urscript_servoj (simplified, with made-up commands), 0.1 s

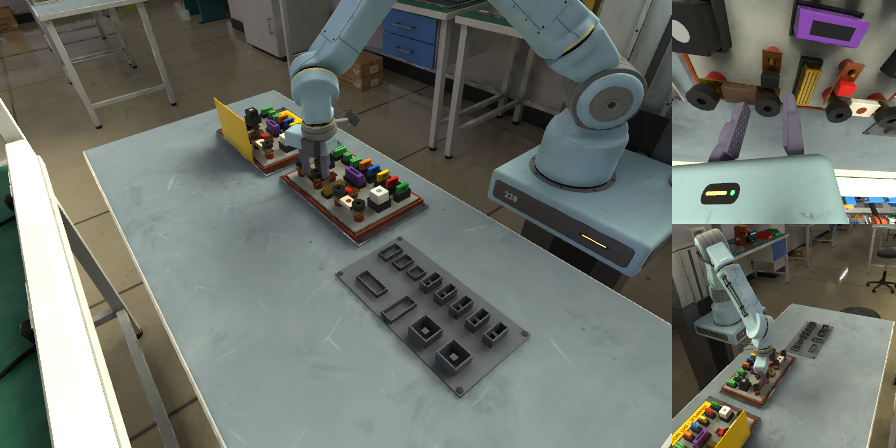R joints 46 42 18 99 -31 48 -53, 500 -298 66, 0 0 -100, -36 93 0, 40. Torso joints 492. Base. Camera 871 320 533, -41 -64 -65, -81 58 -6
servoj([0.8010, 0.7394, 0.3059, 1.7342, -0.5415, 0.8375, -0.9174])
rq_move(112)
set_torso([0.492])
set_base([0.000, 0.000, 0.0000])

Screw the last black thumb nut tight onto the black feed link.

servoj([0.8916, 0.7544, 0.4170, 1.7454, -0.6587, 0.8595, -1.3292])
set_base([0.000, 0.000, -0.0003])
